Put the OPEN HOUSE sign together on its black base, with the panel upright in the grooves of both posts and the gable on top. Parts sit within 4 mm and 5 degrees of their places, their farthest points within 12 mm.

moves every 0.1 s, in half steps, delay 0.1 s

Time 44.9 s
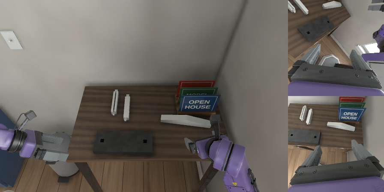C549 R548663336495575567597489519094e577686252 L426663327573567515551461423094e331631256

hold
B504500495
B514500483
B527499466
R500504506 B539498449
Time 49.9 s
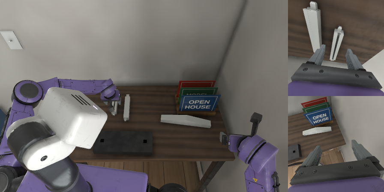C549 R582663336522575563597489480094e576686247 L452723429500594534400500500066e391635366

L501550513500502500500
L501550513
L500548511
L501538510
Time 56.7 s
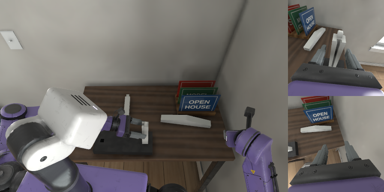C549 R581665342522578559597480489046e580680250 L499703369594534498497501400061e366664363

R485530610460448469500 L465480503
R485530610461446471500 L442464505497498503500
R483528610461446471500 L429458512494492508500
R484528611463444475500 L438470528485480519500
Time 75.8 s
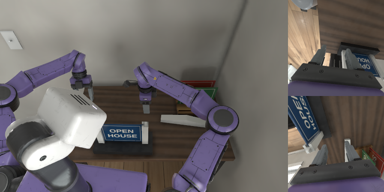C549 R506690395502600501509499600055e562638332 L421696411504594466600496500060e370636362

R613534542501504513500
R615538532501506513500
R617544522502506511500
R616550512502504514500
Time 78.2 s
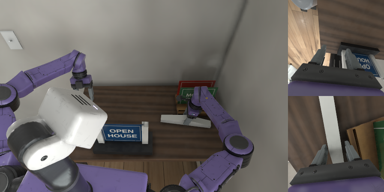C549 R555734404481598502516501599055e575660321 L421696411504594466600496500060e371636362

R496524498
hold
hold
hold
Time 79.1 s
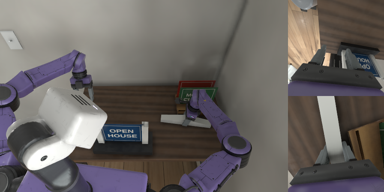C549 R555737403481598503516501599040e575661322 L421696411504594466600496500060e371636362

R500496500
R500480500
R497458500
R483430494e510476485
R467412485500498500500e513472482
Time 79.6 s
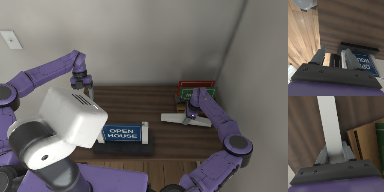C549 R554731403481598502516501599040e576659321 L421696411504594466600496500060e371636362

R446404477
R429406471500496500500
R419412469500496500500 L499500499
R415412468
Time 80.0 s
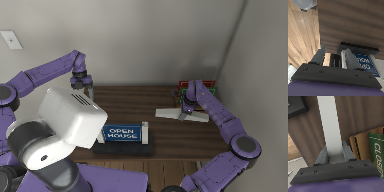C549 R542714399481598503514500599040e578653317 L421696411504594466600496500060e371636362

R415414468499496501500
R413416466499496501500
R412418465500496500500
R408422463500496500500
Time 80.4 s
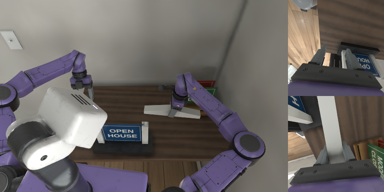C549 R529700394481598502513500599040e578648317 L421696411504594466600496500060e370636362

R404426462500496500500
R404432462499494501500
R399440460
R397448460500494500500e471480530
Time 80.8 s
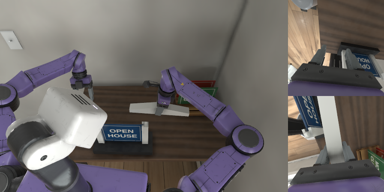C549 R511687387481598502510500600040e575642320 L421696411504594466600496500060e370636362

R392458459
R390466456501494501500
R387476456
R387482456500494503500
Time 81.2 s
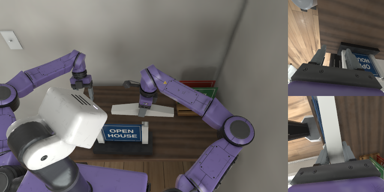C549 R492680379481598502507499600040e568638326 L421696411504594466600496500060e370636362

R389490458
R398496462500494500500
R427514472500496500500
R459528483
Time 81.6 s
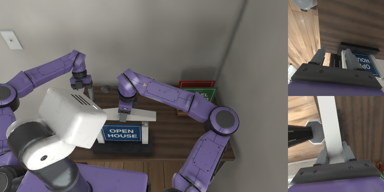C549 R472678371482598501504500600040e558636334 L421696411504594466600496500060e370636362

R489528494
hold
R503502500
hold
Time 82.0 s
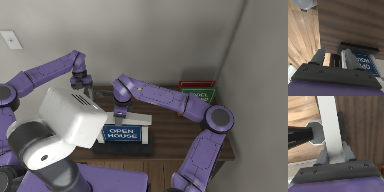C549 R469683370481598501503500600040e556637337 L421696411504594466600496500060e370636362

hold
hold
R500506503
R500514503499500501500
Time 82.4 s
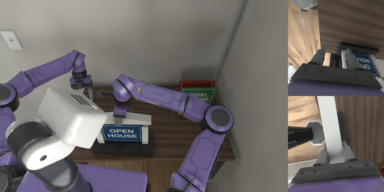C549 R469683370481598501503500600040e556637337 L421696411504594466600496500060e370636362

R500520503
R500522500
R500524500
R501524499
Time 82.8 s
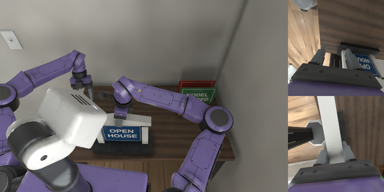C549 R469686371481598500503500600040e556639337 L421696411504594466600496500060e370636362

R500524500
R500524500
R500518500
hold
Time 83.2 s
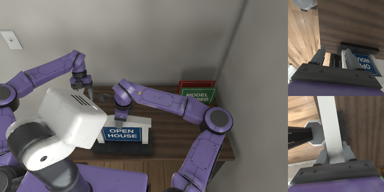C549 R469689371480598501503500600040e556641337 L421696411504594466600496500060e370636362

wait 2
R500510500
R500506500
R500500500500500500500
R500496500
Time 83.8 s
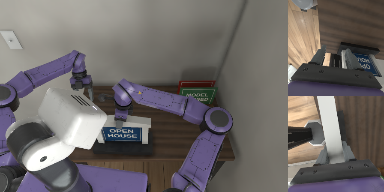C549 R469689371480598501503500600040e556641337 L421696411504594466600496500060e370636362

hold
hold
R500496500
hold
hold
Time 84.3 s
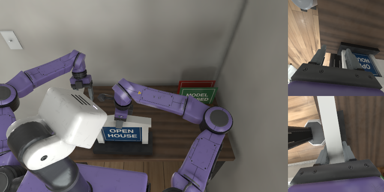C549 R469689371481598501503500600040e556640337 L421696411504594466600496500060e370636362

R500500500501500501516
R500500500500500500500
hold
R500498500
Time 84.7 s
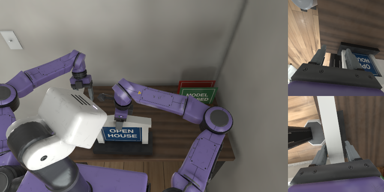C549 R469689371481598501503500600056e556640337 L421696411504594466600496500060e370636362

R503484500e501500499
R507464499
R513438499
R519422496
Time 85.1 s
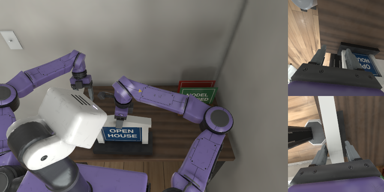C549 R470683371481598501503500600056e557638336 L421696411504594466600496500060e370636362

R532416487506500500500
R549422473511502498500
R568440455517504495500
R581458443521504494500
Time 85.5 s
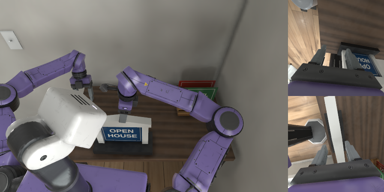C549 R476670368482598505504495600056e560633332 L421696411504594466600496500060e370636362

R584470437523504492500
R580476442521504494500
R564480454517504495500
R546486467511504495500
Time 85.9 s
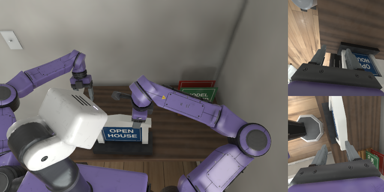C549 R491664357485597520506481598056e573631317 L421696411504594466600496500060e370636362

R525492482
hold
R501500499
hold
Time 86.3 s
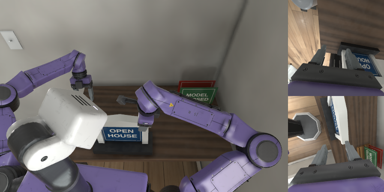C549 R495663354488596524507477597056e577632310 L421696411504594466600496500060e370636362

hold
hold
hold
hold
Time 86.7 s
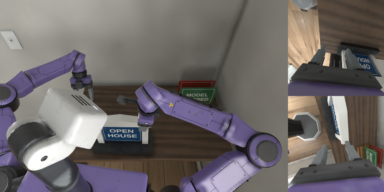C549 R495663354488596523507477597056e577632310 L421696411504594466600496500060e370636362

hold
hold
hold
hold
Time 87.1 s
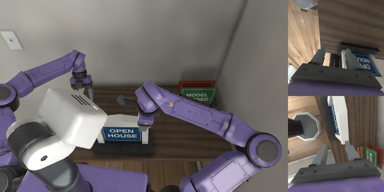C549 R495663354488596523507477597056e577632310 L421696411504594466600496500060e370636362

done
